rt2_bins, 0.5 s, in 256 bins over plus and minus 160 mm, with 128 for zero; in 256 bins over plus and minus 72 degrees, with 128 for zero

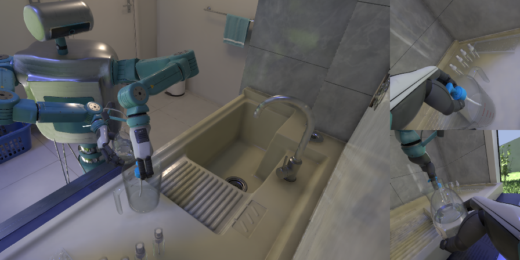R 415 255 60, 28 82 -50, 96 -28 6, 71, tips 15 7 124, 20 94 126, 4 92 126. L 583 327 143, 0 0 -100, -94 -34 0, 21, tips 15 -29 124, 20 -69 125, 4 -62 124. Camera 1112 383 687, -80 14 -59, 11 99 8

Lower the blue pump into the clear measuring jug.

0 128 128 128 128 128 128 105 128 128 128 128 128 128 128 128 128 128 128 118 128 128 128 190 126 143 133 128 113 132 128 125 129
